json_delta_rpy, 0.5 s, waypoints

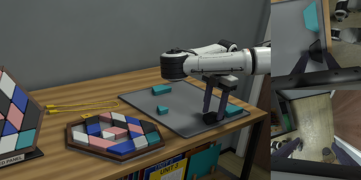R 483 -473 226, 0 0 -100, 0 -100 0, 128. L 317 236 36, 0 0 -100, -95 -32 0, 57. Base. Camera -821 1101 692, 83 -39 -39, -37 -92 11

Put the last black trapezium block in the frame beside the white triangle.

{"right": {"position": {"x": 0.0, "y": -0.2, "z": 0.2}}, "left": {"position": {"x": 0.5, "y": -0.7, "z": -1.0}, "rotation": {"roll": 0.0, "pitch": 0.1, "yaw": 0.7}, "grip": 0.17}, "base": {"forward": -0.2, "left": 0.0, "turn_left": 0.0}}
